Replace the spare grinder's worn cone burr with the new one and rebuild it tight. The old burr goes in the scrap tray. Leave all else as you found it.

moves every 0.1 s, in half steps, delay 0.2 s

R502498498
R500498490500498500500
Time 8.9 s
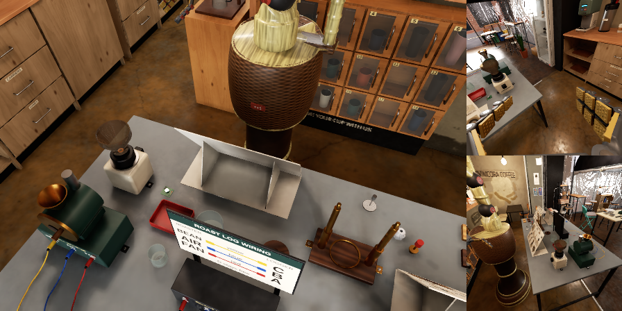C552 R431672566429554454450508586132e506540566

R497498476502496498500
R492500450504492496500
R487500425506488496500
R482502401508484494500
R479504383508482492500
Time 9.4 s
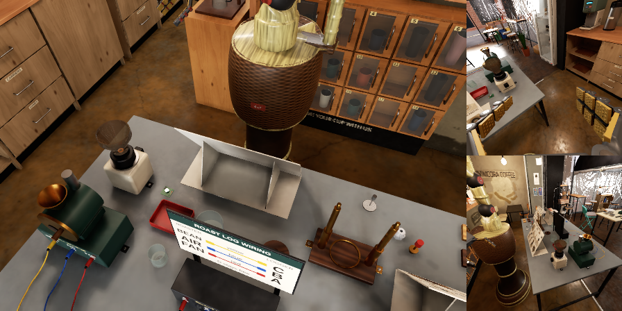C552 R430673559432556452447508585132e505539563

R478504373508480492500
R478504373510480492500
R478504375510480492500
R480504375510480494500
R480504375510480494500
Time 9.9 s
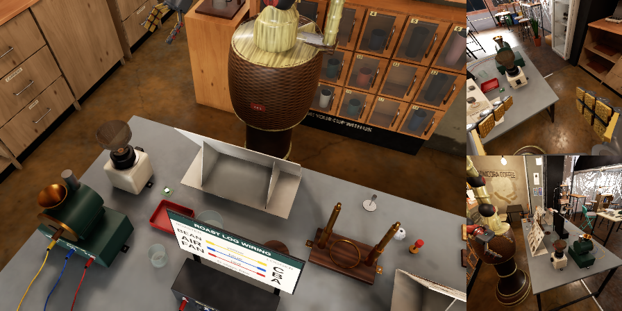C552 R423674530444564448435505576132e501536548

R478502375510482494500
R476502375510484494500
R478502375508484494500
R478504377508486494500
R478504377510488494500
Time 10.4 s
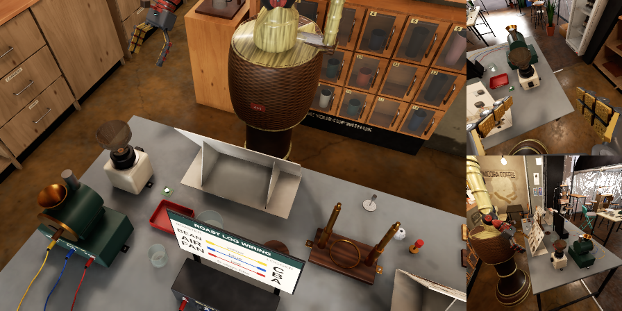C552 R417676497456572447424502565132e498535534

R476502377510488496500
R478502377510490496500
R479502385508492496500
R481502397508494496500
R485500423506494498500
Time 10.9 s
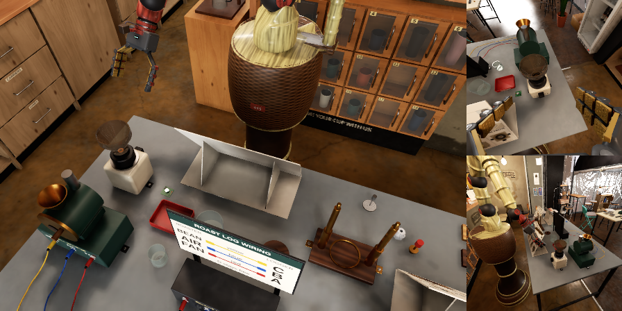C552 R410678466465579450418501558132e491537519

R490498448504496498500
R495496474
hold
R502494500
hold
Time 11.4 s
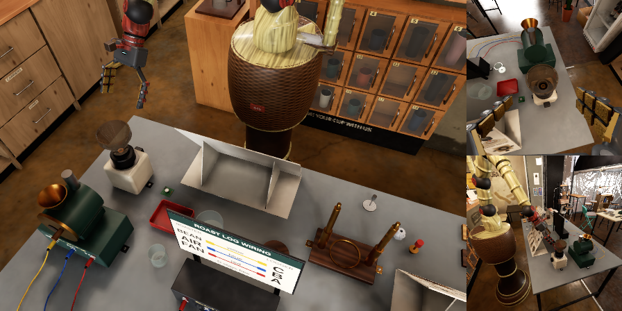C552 R407679450469582453417500555132e486539509

hold
hold
hold
R504496502
R506494504
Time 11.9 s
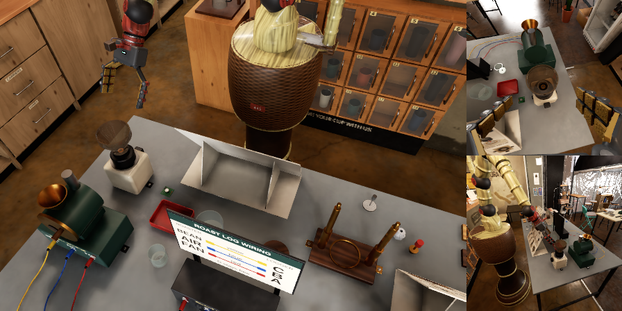C552 R407679450469582452417500555132e485539509

hold
hold
hold
R502498500
R500502494
R497510488500498500500
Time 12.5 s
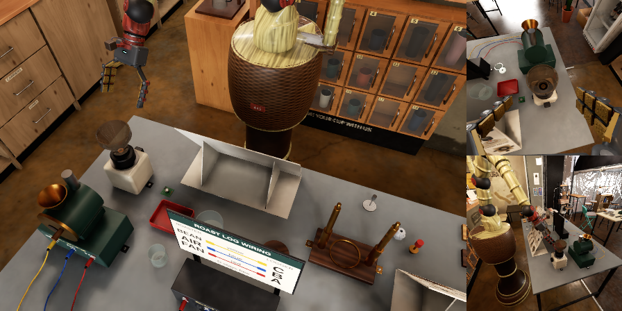C552 R407678450469582452417500555132e486538509

R491520478
R485530467500496500500
R484538459500496502500
R482542457500496502500
R484542461500496502500
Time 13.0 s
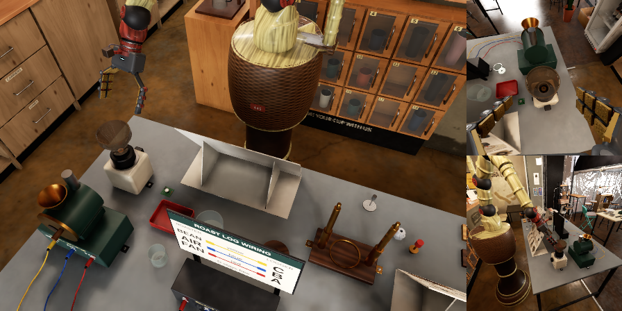C552 R405683446470582452416500554132e481542506

R487540467498496500500
R489536473
R489534477498498502500
R491530482500498502500
R493526484
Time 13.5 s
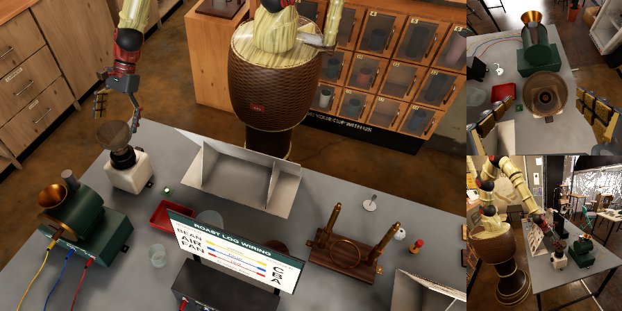C552 R400694436472582451414501551132e472552498

R497518488
R498510492
R502504498
hold
hold
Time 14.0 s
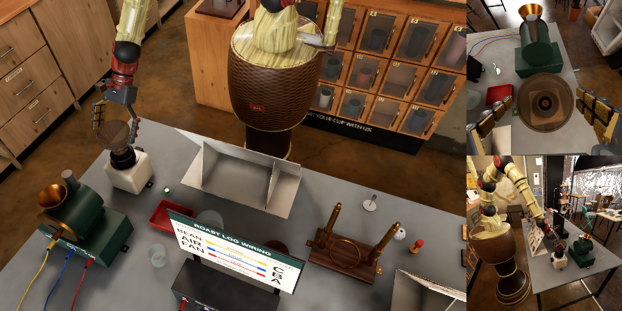C552 R397701432472582451413500550132e468558495

R502496500500500500471
R502496500
hold
R504496502
hold
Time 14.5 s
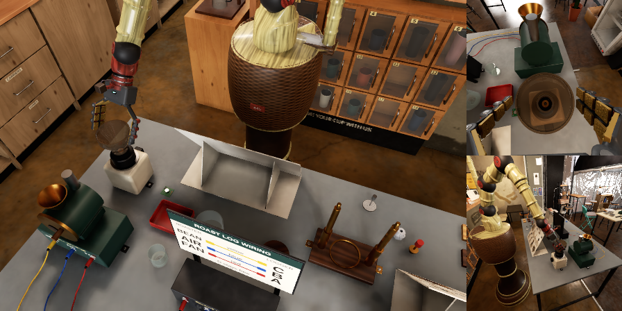C552 R397701432472582451413500550132e468558494

hold
hold
hold
hold
hold
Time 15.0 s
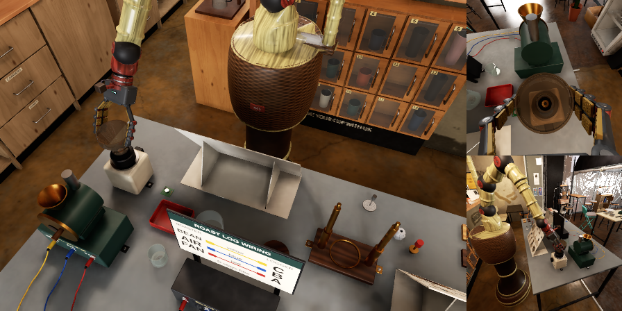C552 R397701432472582451413500550108e468558494

R504490502
R504482502
R502468508
R501460518500502500500
R498458542500506500500
R495464566500510500500
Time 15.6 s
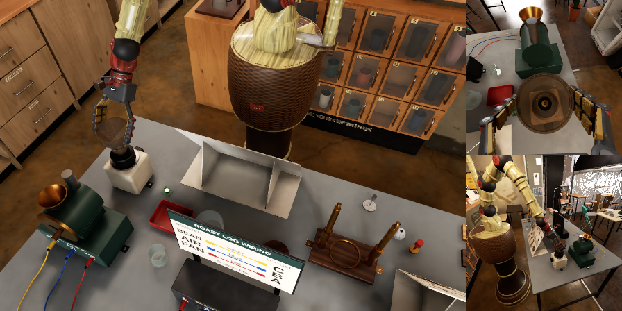C552 R397697433471582451414500550108e469556495

R488478596500514500500
R485492615500518500500
R484508623500520500500
R487522622500522500500e486508545
R487542616502522500500e474520539
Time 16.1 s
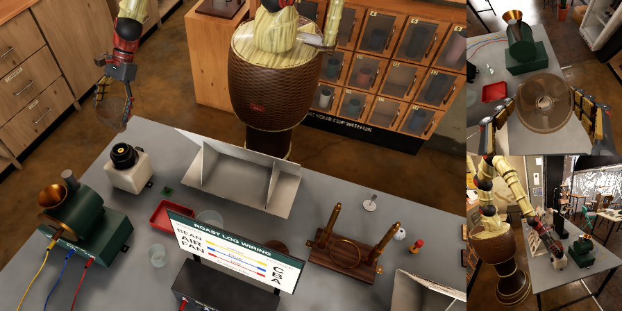C552 R394692454466582454420500560108e472550506

R487560610502520500500
R489576602502520500500
R490584598502520502500
R492592588502518502500
R495598576502516502500
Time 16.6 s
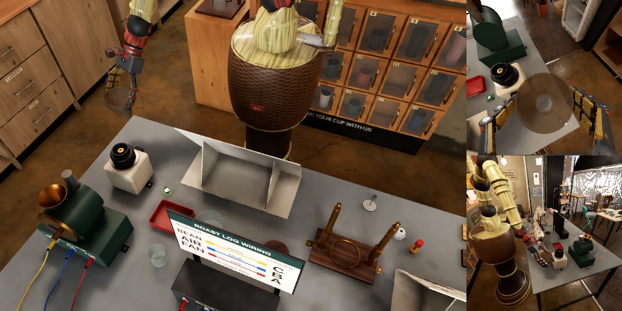C552 R390707482459582460431501573108e467556517

R495602558502512500500
R498602542502510500500
R501588526
R503570514
R502544506500502502500
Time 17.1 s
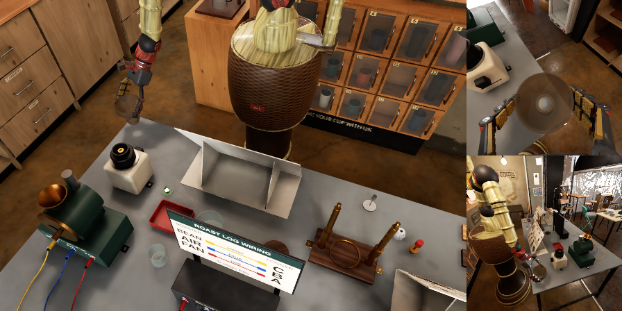C552 R388732498455582465439501579108e456576524

R504524502
R504508500
hold
hold
hold
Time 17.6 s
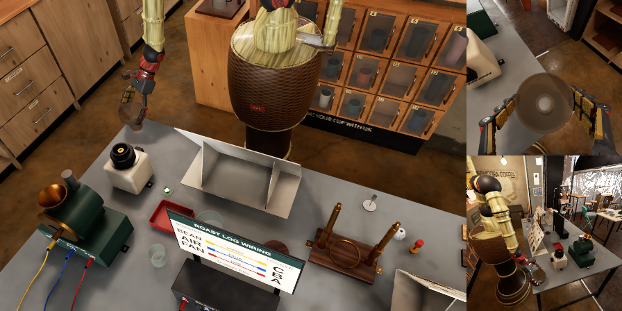C552 R388741499454582466440500580108e452586525

R502498502
R502502502
R502504502
R502506500
R504506500
R504506500
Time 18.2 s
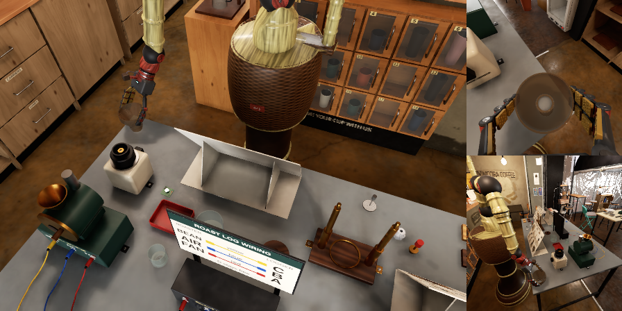C552 R388743499454582466440500580108e452587525

R504506502
R504496502
hold
hold
hold
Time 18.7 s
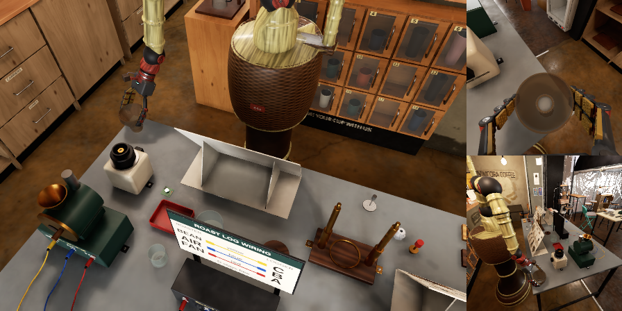C552 R388743499454582466440500580108e451588525

hold
hold
R504496500500500500524
hold
hold
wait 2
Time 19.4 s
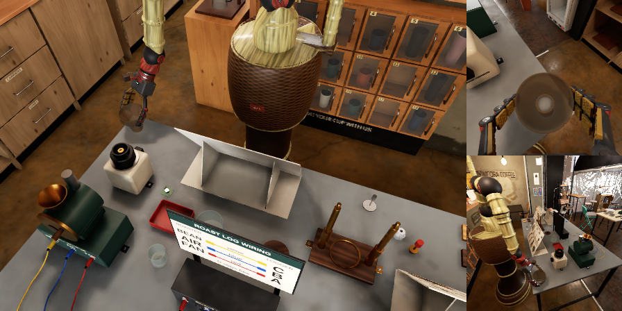C552 R388743499454582466440500580108e452588525

hold
hold
hold
hold
hold
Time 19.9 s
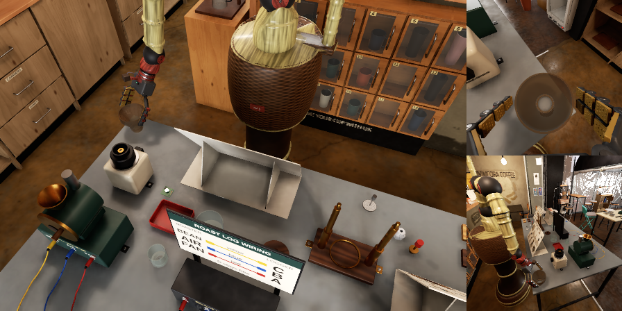C552 R388743499454582466440500580132e452588525

R508488504
R514476509
R520458509502502500500
R524442503502502496468
R527430481504498490500
R524424461507494486500
R515432443509492484500
